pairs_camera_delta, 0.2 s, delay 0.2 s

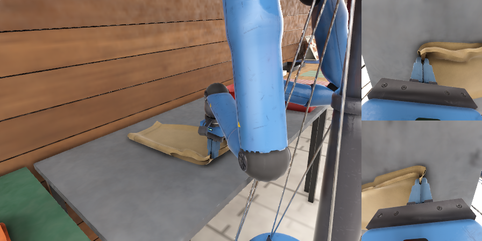R 251 60 979, 0 91 42, 72 29 -63, 4. L 117 118 855, 1 90 43, -72 -29 63, 6. Base. Camera 458, -8 -93 -36

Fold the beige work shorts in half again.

R: position x=-30 y=-45 z=+6 rotation rx=+2.7 ry=-1.7 rz=+3.1 grip=-4 | L: position x=-29 y=-44 z=+5 rotation rx=+3.5 ry=-1.3 rz=+2.0 grip=-1 | base forward=+0 left=+0 turn_left=+0.0
